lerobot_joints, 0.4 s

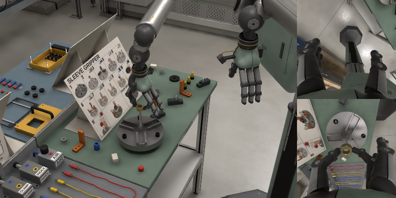R joints 105 22 -116 85 -71 15 13, 590 -136 178, 0 -1 -100, -77 64 -1, 27, tips 0 -24 145, 23 81 144, 0 21 146, -23 81 144. L joints 134 38 -87 140 -80 45 -73, 311 132 399, 0 0 -100, 0 -100 0, 126, tips 0 76 145, 23 -74 147, 0 -74 147, -23 -74 147. Torso joints 831. Base. Camera 852 1096 1119, -19 -79 -59, -97 24 -1
{"right_j1.pos": 105.0, "right_j2.pos": 21.5, "right_j3.pos": -116.2, "right_j4.pos": 84.9, "right_j5.pos": -70.7, "right_j6.pos": 15.2, "right_j7.pos": 12.9, "right_grip.pos": 21, "right_thumb_x.pos": 0.0, "right_thumb_y.pos": -23.8, "right_thumb_z.pos": 144.7, "right_index_x.pos": 23.0, "right_index_y.pos": 81.2, "right_index_z.pos": 144.2, "right_middle_x.pos": 0.0, "right_middle_y.pos": 20.6, "right_middle_z.pos": 146.0, "right_ring_x.pos": -23.0, "right_ring_y.pos": 81.2, "right_ring_z.pos": 144.2, "left_j1.pos": 133.9, "left_j2.pos": 38.3, "left_j3.pos": -87.0, "left_j4.pos": 140.2, "left_j5.pos": -80.4, "left_j6.pos": 44.9, "left_j7.pos": -73.2, "left_grip.pos": 100, "left_thumb_x.pos": 0.0, "left_thumb_y.pos": 75.7, "left_thumb_z.pos": 144.9, "left_index_x.pos": 23.0, "left_index_y.pos": -74.1, "left_index_z.pos": 146.5, "left_middle_x.pos": 0.0, "left_middle_y.pos": -74.1, "left_middle_z.pos": 146.5, "left_ring_x.pos": -23.0, "left_ring_y.pos": -74.1, "left_ring_z.pos": 146.5, "t1.pos": 831.4, "forward.pos": 0.0, "left.pos": 0.0, "turn_left.pos": 0.0}

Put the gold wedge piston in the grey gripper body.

{"right_j1.pos": 104.3, "right_j2.pos": 21.5, "right_j3.pos": -116.3, "right_j4.pos": 84.9, "right_j5.pos": -70.0, "right_j6.pos": 14.5, "right_j7.pos": 12.7, "right_grip.pos": 10, "right_thumb_x.pos": 0.0, "right_thumb_y.pos": -10.5, "right_thumb_z.pos": 140.8, "right_index_x.pos": 23.0, "right_index_y.pos": 81.1, "right_index_z.pos": 144.3, "right_middle_x.pos": 0.0, "right_middle_y.pos": 1.8, "right_middle_z.pos": 139.1, "right_ring_x.pos": -23.0, "right_ring_y.pos": 81.1, "right_ring_z.pos": 144.3, "left_j1.pos": 133.9, "left_j2.pos": 38.5, "left_j3.pos": -87.0, "left_j4.pos": 140.2, "left_j5.pos": -80.4, "left_j6.pos": 44.8, "left_j7.pos": -73.2, "left_grip.pos": 100, "left_thumb_x.pos": 0.0, "left_thumb_y.pos": 75.8, "left_thumb_z.pos": 144.9, "left_index_x.pos": 23.0, "left_index_y.pos": -74.1, "left_index_z.pos": 146.5, "left_middle_x.pos": 0.0, "left_middle_y.pos": -74.1, "left_middle_z.pos": 146.5, "left_ring_x.pos": -23.0, "left_ring_y.pos": -74.1, "left_ring_z.pos": 146.5, "t1.pos": 831.4, "forward.pos": 0.1, "left.pos": 0.2, "turn_left.pos": 0.0}
